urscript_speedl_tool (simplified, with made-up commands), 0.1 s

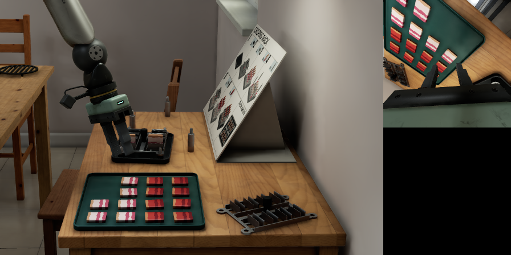R -148 481 1281, 32 94 -14, -62 32 71, 41. Base. Camera 564, 1 31 95, 100 -2 0

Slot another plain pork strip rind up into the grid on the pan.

speedl(in_tool([0.151, -0.072, 0.023, 0.04, -0.45, 0.60]), a=5)
rq_move(161)
set_base([0.000, 0.000, 0.00])
